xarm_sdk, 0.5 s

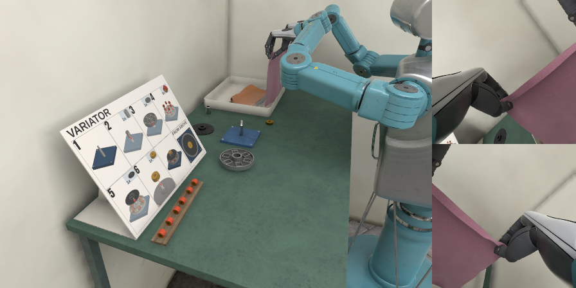R 702 -186 253, 40 10 -91, 88 22 41, 0, tips 16 33 124, 18 46 124, 5 45 125. L 653 9 253, 41 11 -91, -88 -22 -42, 0, tips 14 -36 124, 18 -48 125, 4 -44 124. Base. Camera -22 1084 565, 58 -64 -50, -74 -67 0
right.set_servo_cartesian([702.0, -186.4, 252.8, 155.5, -0.1, 104.1])
right.set_gripper_position(0)
right.move_thumb(15.8, 33.0, 123.7)
right.move_index(17.9, 46.2, 124.0)
right.move_middle(4.6, 44.9, 124.6)
left.set_servo_cartesian([653.5, 9.2, 252.9, -155.2, 0.4, -75.7])
left.set_gripper_position(0)
left.move_thumb(14.3, -35.8, 123.6)
left.move_index(18.4, -47.6, 124.6)
left.move_middle(4.0, -43.8, 124.3)
base.move(0.0, 0.0, 0.0)

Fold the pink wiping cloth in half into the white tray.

right.set_servo_cartesian([699.4, -186.5, 252.4, 155.6, -0.1, 104.1])
right.move_thumb(16.9, 46.4, 119.3)
right.move_index(19.3, 36.5, 119.9)
right.move_middle(4.3, 40.8, 122.8)
left.set_servo_cartesian([650.8, 8.9, 252.3, -155.4, 0.4, -75.8])
left.set_gripper_position(2)
left.move_thumb(16.9, -49.1, 119.2)
left.move_index(20.1, -36.7, 119.8)
left.move_middle(4.5, -40.8, 122.6)
